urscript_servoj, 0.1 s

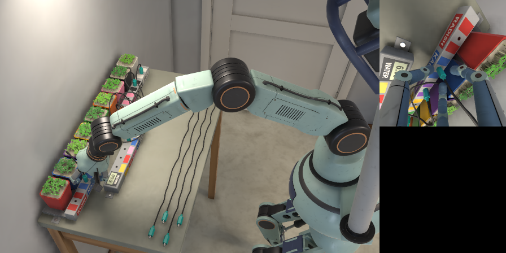R joints -20 47 64 -19 38 31, 691 210 911, 43 -1 -90, 90 0 43, 38, tips 0 -28 147, 22 13 147, -24 14 147. Torso joints 250. Base. Camera 214 810 1909, 16 -65 -74, -97 -23 0
servoj([-0.3414, 0.8170, 1.1180, -0.3359, 0.6582, 0.5494])
rq_move(187)
set_thumb([0.000, -0.028, 0.147])
set_index([0.022, 0.013, 0.147])
set_middle([-0.024, 0.014, 0.147])
set_torso([0.250])
set_base([0.000, 0.000, 0.0000])

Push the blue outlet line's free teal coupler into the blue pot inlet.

servoj([-0.3437, 0.7842, 1.1185, -0.3256, 0.6893, 0.5360])
rq_move(192)
set_thumb([0.000, -0.027, 0.147])
set_index([0.022, 0.012, 0.147])
set_middle([-0.022, 0.013, 0.147])
set_base([0.000, 0.000, -0.0001])
